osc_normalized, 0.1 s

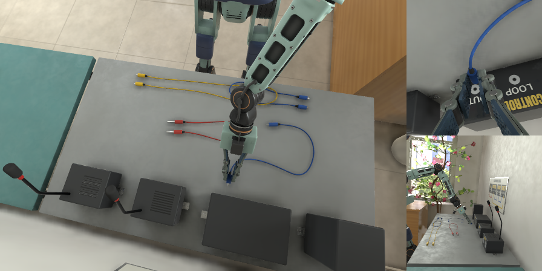R 673 96 57, 63 0 -78, 0 100 0, 14. Base. Camera 750 66 761, -26 -11 -96, -21 98 -6

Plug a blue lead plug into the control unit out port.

[0.033, -0.015, 0.001, 0.000, 0.000, 0.000, 1.00, 0.000, 0.000, 0.000]
